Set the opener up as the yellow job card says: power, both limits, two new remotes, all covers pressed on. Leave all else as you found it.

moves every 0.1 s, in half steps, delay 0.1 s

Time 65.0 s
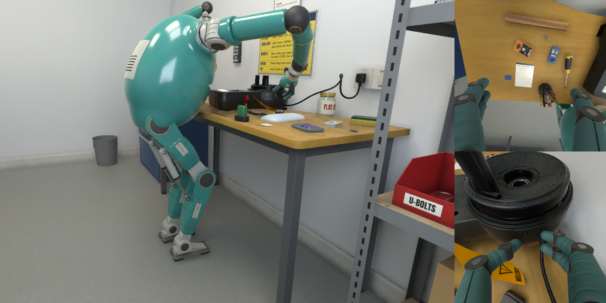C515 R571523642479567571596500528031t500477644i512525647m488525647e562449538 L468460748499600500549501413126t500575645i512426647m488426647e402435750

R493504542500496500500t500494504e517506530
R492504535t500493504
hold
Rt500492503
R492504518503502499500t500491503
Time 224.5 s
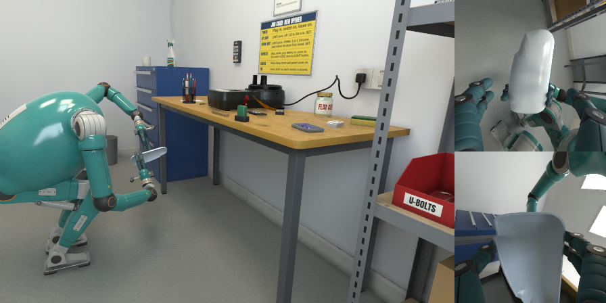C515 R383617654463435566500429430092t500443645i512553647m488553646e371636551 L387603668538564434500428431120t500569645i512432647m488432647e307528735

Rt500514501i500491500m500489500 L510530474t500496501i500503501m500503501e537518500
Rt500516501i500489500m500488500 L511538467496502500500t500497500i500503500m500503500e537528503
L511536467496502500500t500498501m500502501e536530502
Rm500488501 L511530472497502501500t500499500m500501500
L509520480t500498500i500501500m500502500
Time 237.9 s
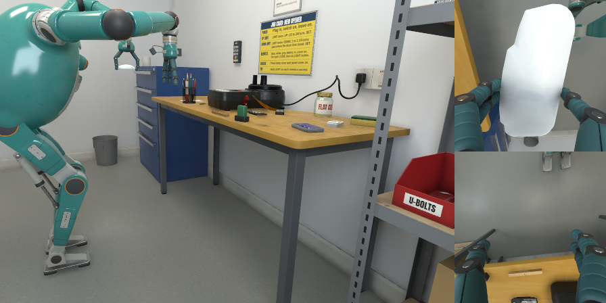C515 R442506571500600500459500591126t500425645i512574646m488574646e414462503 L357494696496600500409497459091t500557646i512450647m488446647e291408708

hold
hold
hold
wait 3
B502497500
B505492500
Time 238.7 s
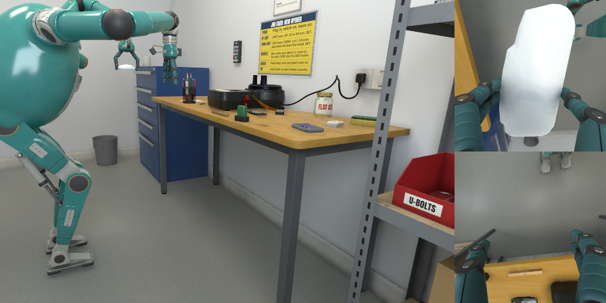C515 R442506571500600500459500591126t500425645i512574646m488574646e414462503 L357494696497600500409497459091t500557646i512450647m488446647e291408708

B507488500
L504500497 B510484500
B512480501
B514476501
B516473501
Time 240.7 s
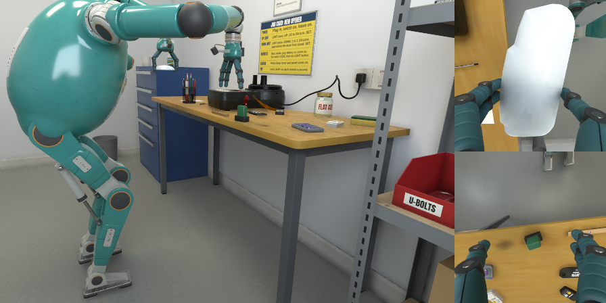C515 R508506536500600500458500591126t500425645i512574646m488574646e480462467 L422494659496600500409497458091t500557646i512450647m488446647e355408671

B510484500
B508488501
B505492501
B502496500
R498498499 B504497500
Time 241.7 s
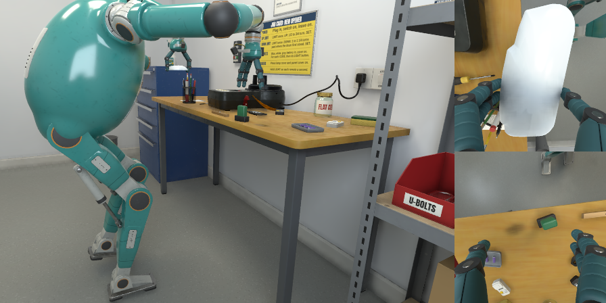C515 R528506534501600500458500591126t500425645i512574646m488574646e500462465 L442494657497600500409497458091t500557646i512450647m488446647e375408669

B554474500
B557473500
B560473500
B559473500
B556474500
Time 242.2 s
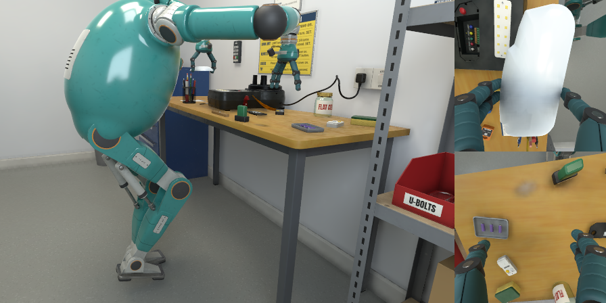C515 R563506537500600500458500591126t500425645i512574646m488574646e535462468 L477494660496600500409497458091t500557646i512450647m488446647e410408672

B552475500
B546479500
B538482500
B530486501
B520491501
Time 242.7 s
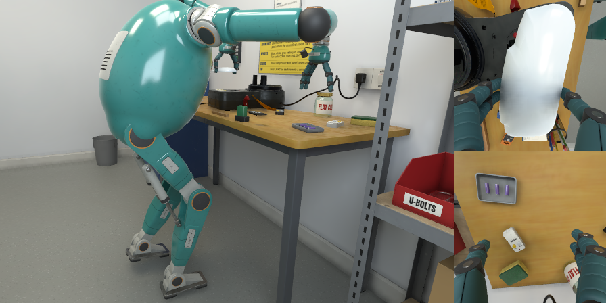C515 R589506539500600500458500591126t500425645i512574646m488574646e561462470 L503494662496600500409497458091t500557646i512450647m488446647e436408674

B510496500
hold
hold
hold
hold
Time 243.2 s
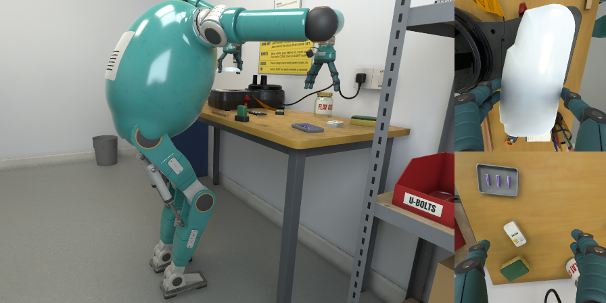C515 R591506539500600500458500591126t500425645i512574646m488574646e564462471 L504494663497600500409497458091t500557646i512450647m488446647e439408674

hold
hold
hold
L488508489e493508508
L477516475e487516515
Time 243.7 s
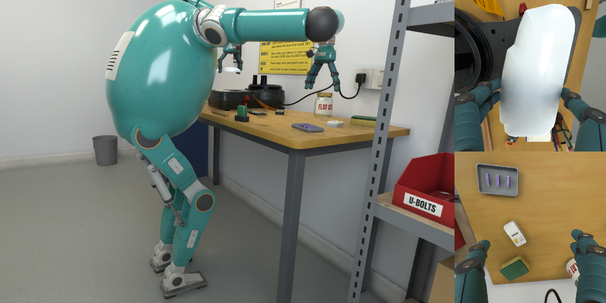C515 R591506539500600500458500591126t500425645i512574646m488574646e564462471 L505494662497600500409497458091t500557646i512450647m488446647e438408674

L468522468e483514513
L462526462499502502500e487506506
L459528458e489504503
L461528459e492502502
L463528460e497502501
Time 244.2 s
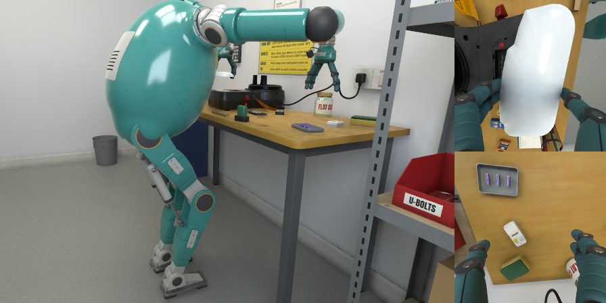C515 R591506539500600500458500591126t500425645i512574646m488574646e564462471 L495501653496600500409496459091t500557646i512450647m488446647e435410677

L465530464502502501500e501508505
L477534475e508516509
L490534490e514514508
L498522499
L500506500
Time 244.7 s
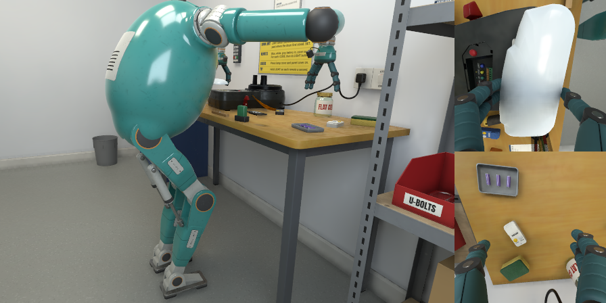C515 R591506539500600500458500591126t500425645i512574646m488574646e564462471 L489509646495600501409496459091t500557646i512450647m488446647e437412678

hold
hold
L513506501500500496500e507508504
L528514500502502492500e518512505
L530520501502502492500e524510502
L527520501502500492500e524512502
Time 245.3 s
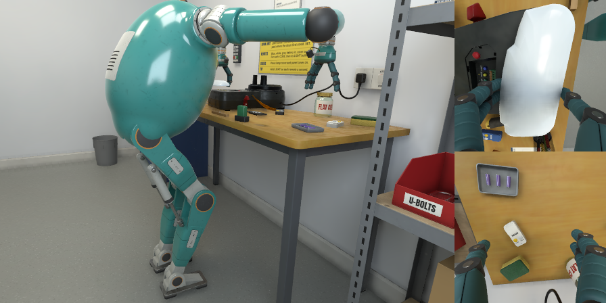C515 R591506539500600500458500591126t500425645i512574646m488574646e564462471 L493511646499600502408500460091t500557646i512450647m488446647e440414679

L516516500501500494500e512512507
L504512500e509514505
L500510500e505508503
L500510500e506504501
hold
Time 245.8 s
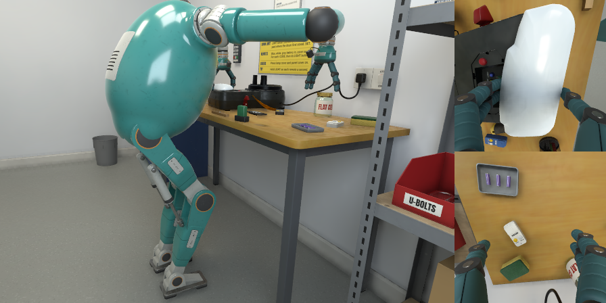C515 R591506539500600500458500591126t500425645i512574646m488574646e564462471 L496515646502600503408503460091t500557646i512450647m488446647e443417680

L500502500
hold
hold
L500502500502500497500
L500502500503500495500
hold
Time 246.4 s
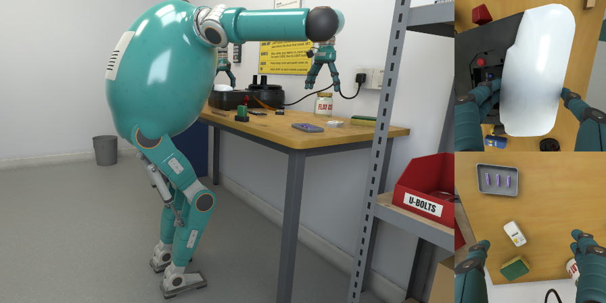C515 R591506539500600500458500591126t500425645i512574646m488574646e564462471 L496516646504600504408505460091t500557646i512450646m488447647e442417680

L500502500t500489501i500506500m500508501
Lt500496500i500502500m500503500
Lt500501500i500499500m500499500
Lt500502500i500498500m500498500
Lt500503500i500497500m500497500
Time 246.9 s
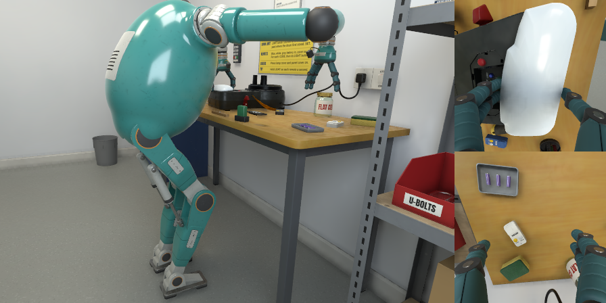C515 R591506539500600500458500591126t500425645i512574646m488574646e564462471 L496516646504600504409506460094t500558646i512449646m488445647e442417680

Lt500504500i500496500m500496500
Lt500508500i500487500m500491500
Lt500505500i500489500m500493500
hold
hold
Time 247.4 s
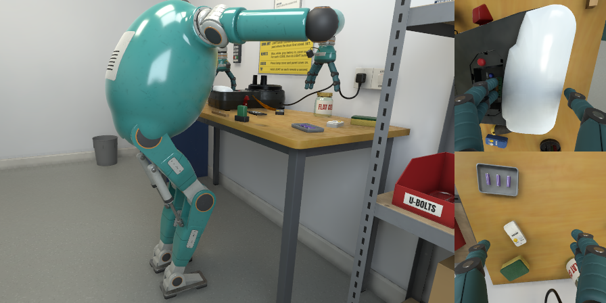C515 R591506539500600500458500591126t500425645i512574646m488574646e564462471 L496516646505600504409506460112t500566646i512437647m488437647e442417680

hold
hold
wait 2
L500480500498500503500t500499500
L502458501495502504500
L501450498494512506500
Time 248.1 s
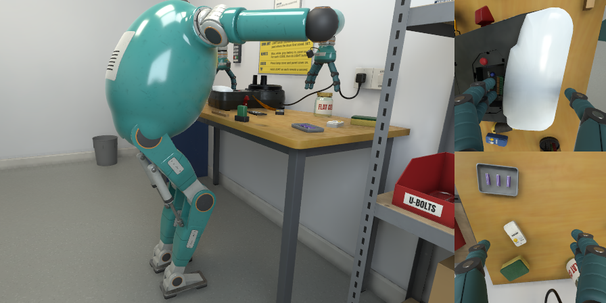C515 R591506539500600500458500591126t500425645i512574646m488574646e564462471 L496513646503600503408504460112t500565646i512436647m488437647e442416680

L500454496494526506500
L500472491497554505500
L502490488501578503500
L501500487501590503500
L501500487500592500500e507510504
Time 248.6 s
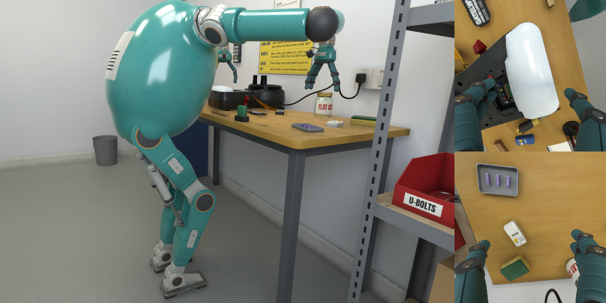C515 R591506539500600500458500591126t500425645i512574646m488574646e564462471 L496505644500600500400500506112t500565646i512436647m488437647e438415680

L500502491498592499500
L499504497498594499500
L500504500500592500500
L500506500500590500500
L501510498498570499500
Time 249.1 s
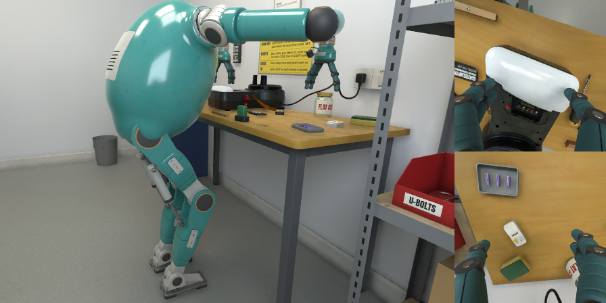C515 R591506539500600500458500591126t500425645i512574646m488574646e564462471 L496506643500600499447501585112t500565646i512436647m488437647e439418681

L500516500498548499500
L500518500500524500500
L500518500500508500500
L500518500
L500520500
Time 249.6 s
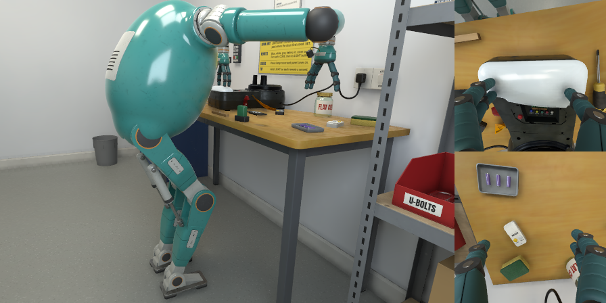C515 R591506539500600500458500591126t500425645i512574646m488574646e564462471 L496510642500600499468501595113t500566645i512436647m488437647e441419682

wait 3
L498516503t500497501i500501501
hold
hold
L498520503t500496502
L498522503i500502501
hold
Lt500495502
hold
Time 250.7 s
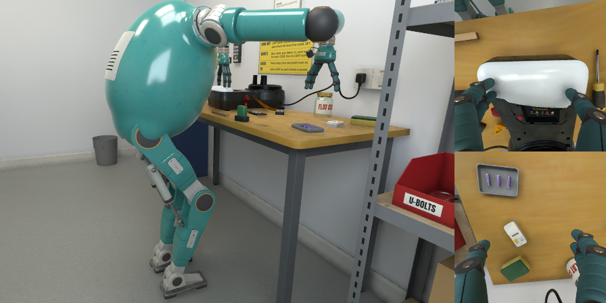C515 R591506539500600500458500591126t500425645i512574646m488574646e564462471 L496510642500600500468500595114t500567645i512435646m488436647e442418681

Li500502501
Lt500494502
hold
R498500503500498500500 L498520503i500503501
R482498508500484500500 L498502503e488512509
R464496511500466500500 L498482503t500493502
R444492517500448500500 L499462502
R427492518500434500500 L498450499t500505500i500495500m500495500
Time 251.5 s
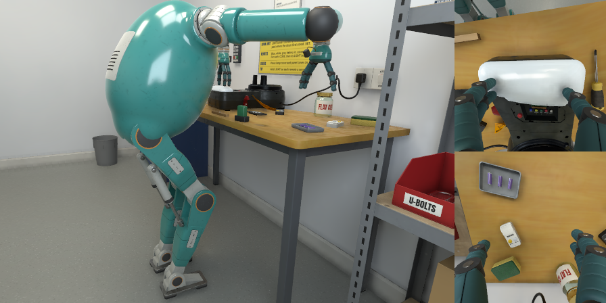C515 R586506541501600501442500582126t500425645i512574646m488574646e563462470 L496508643500600499468501595108t500561647i512437647m488436647e441419682

R422492520500430500500 L499450497t500514499i500489500m500490500
R423494523499428502500e507488508 L500454500
R423494523499428502500e509484517 L502472501
R421492522499430502500 L500492500t500503499i500498500
R424494521500430500500
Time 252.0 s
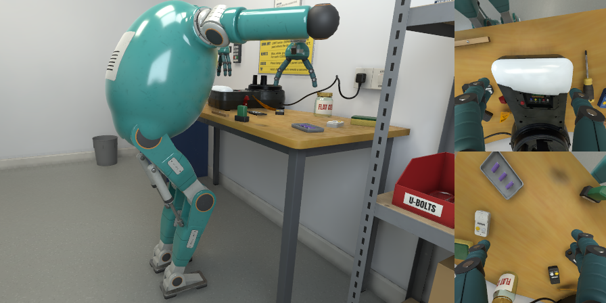C515 R564503546501600500404501528126t500425645i512574646m488574646e565460472 L496497643500600498468502595126t500575646i512426647m488426647e435418682

R427498523499428502500e519504536 L500502500
R433500529499428502500e522496542
R440502532499430502500e524506555
R447508536499430502500e524504560
R456514541500430500500e522508563
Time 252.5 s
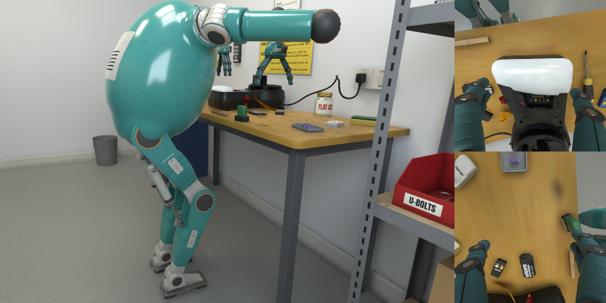C515 R544503555501600500411500455126t500425645i512574646m488574646e571461487 L496497642500600498468502595126t500575646i512426647m488426647e435417682

R464518546500430500500e520518566
R473524551499430502500e516512569
R482528556499430502500e512512567
R488532562502428501500e506524566
R495538566502428501500e503532564
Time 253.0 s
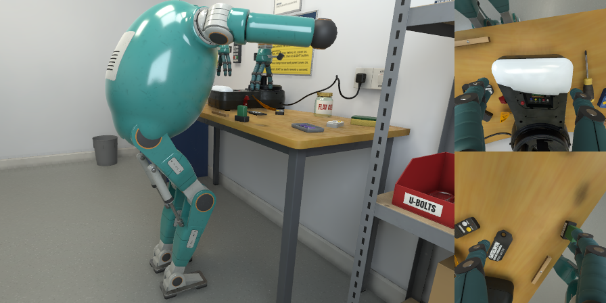C515 R537510569500600500458500409126t500425645i512574646m488574646e575466506 L496497643500600498468502595126t500575646i512426647m488426647e435417682

R501540567500430500500
R502542568500428500500
R504540569502430501500
R503542571502434501500
R503542571501442498500
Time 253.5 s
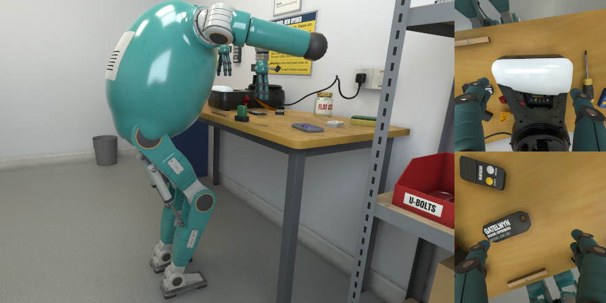C515 R538520586499600500517500401126t500425645i512574646m488574646e574472520 L496497642500600498468502595126t500575646i512426647m488426647e435418682

R503540564501464498500
R502532552
R501518531
hold
hold
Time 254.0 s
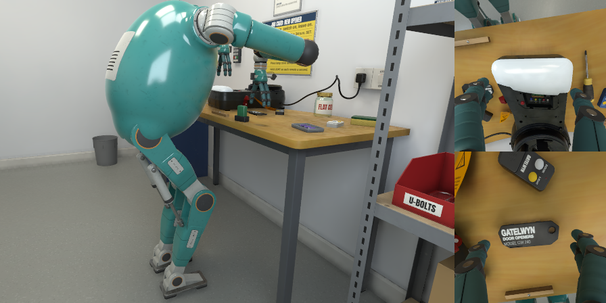C515 R538528600500600500537500407126t500425645i512574646m488574646e571477532 L496497643500600498468502595126t500575646i512426647m488426647e435418682

hold
hold
R497520501500498500500
R496540502500496500500
R496546502500496500500
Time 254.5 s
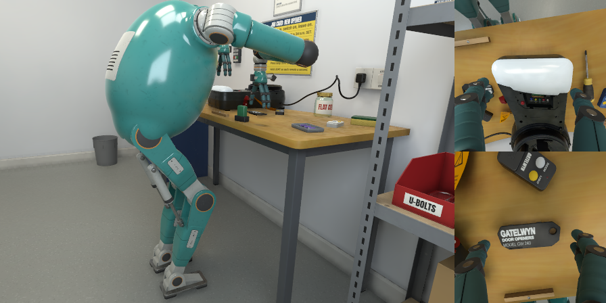C515 R538532600500600500539500408126t500425645i512574646m488574646e570479532 L496497642500600498468502595126t500575646i512426647m488426647e435418682

R497538501500496500500
R498528499
R500518500
hold
hold
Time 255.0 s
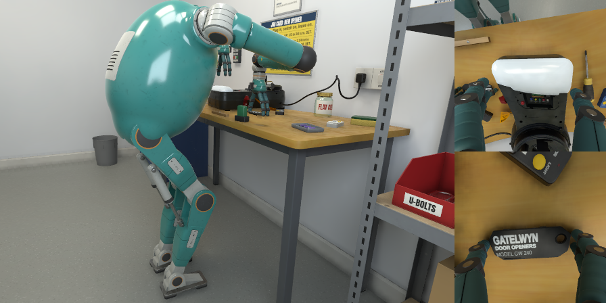C515 R538539600500600500540500409126t500425645i512574646m488575646e570482532 L496497642500600498468502595126t500575646i512426647m488426647e435418682

hold
R500504500i500500501
R500506500t500505501i500495501m500495501
Rt500506500m500494500
hold
R501506498t500503500i500499500m500494500
Rt500504502i500497501m500497501
Rt500507503i500493502m500495502
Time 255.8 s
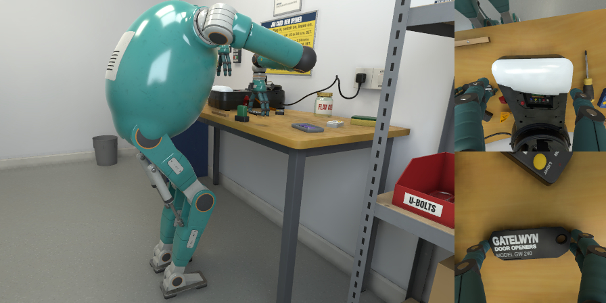C515 R538539600500600500540500409126t500426644i512573646m488571645e570482532 L496497642500600498468502595126t500575646i512426647m488426647e435418682

Rt500511504i500491503m500493503
Rt500511504i500491503m500492503
Rt500512504i500490503m500491503
Rt500512503
hold
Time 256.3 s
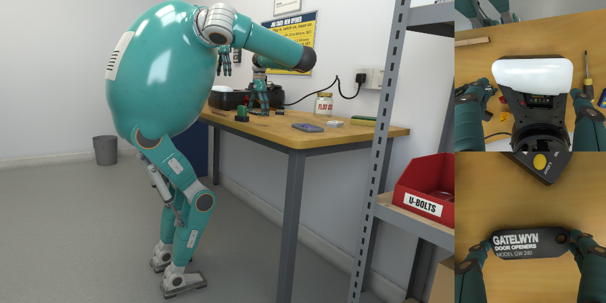C515 R538539600500600500540500409126t500427645i512571646m488571646e570482532 L496497642500600498468502595126t500575646i512426647m488426647e435418682

hold
R501498498 L506502526501488494500
R501488498 L513506554502476488500
R500466500 L519508580503464483500
R499442502500502500500 L521508597501456478500
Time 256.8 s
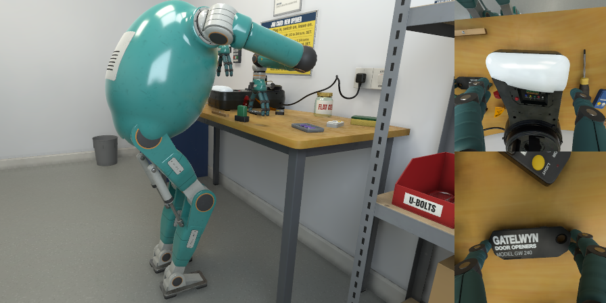C515 R538537600500600500540500408125t500428645i512571646m488570646e570481532 L498498650506600500457503590126t500575646i512426647m488426647e429421684

R499416502500504500500 L521510604500452475500
R499398502500504500500e510438510 L523510605498452476500
R495390509500504500500e511414518 L525510606496452475500
R487394518499506502500e504410530 L525512606494454474500
R470414540499506502500e489416551 L521512604493456473500
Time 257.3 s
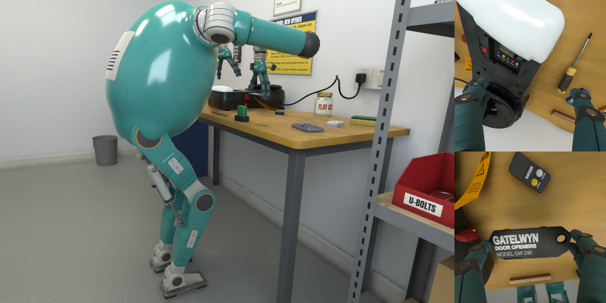C515 R537512601500600500537500407125t500428645i512571646m488570646e572462537 L505501679528596505424519562126t500575646i512426647m488426647e415431688

R453436565500506500500e473432575 L524510603491456472500
R444464581500506500500 L525510606489456471500
R440488588500504500500 L523512605486456471500
R437496591500504500500 L524512603484458472500
R437498591502504501500 L524510599485462473500
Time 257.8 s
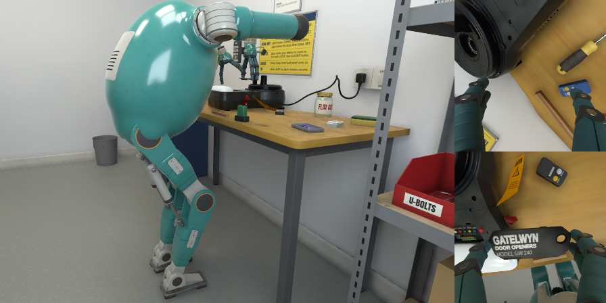C515 R523500621500600500532500405125t500428645i512571646m488570646e561452560 L511504708548587511414545523126t500575646i512426647m488426647e413434688

R437500591502504501500 L520508585491476483500
R438500589503506499500 L516506565497492494500
R438500589 L511502534
R440504585500504500500 L504500509
R456518560
